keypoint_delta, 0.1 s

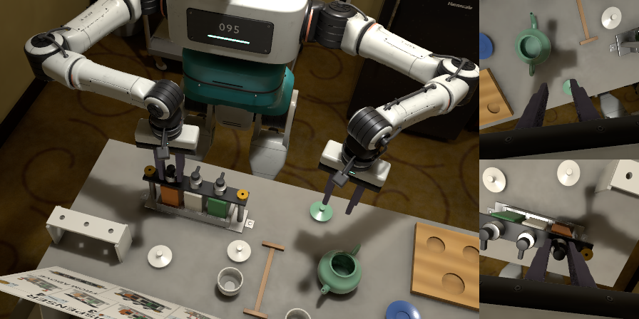R -112 971 660, -1 100 0, -99 -1 13, 31. L 266 927 566, 0 100 0, -90 0 44, 42. Base. Camera 1110, 4 81 59, 100 -5 0

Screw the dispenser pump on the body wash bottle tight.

R500501500468500494536500504 L500500500 B500500500
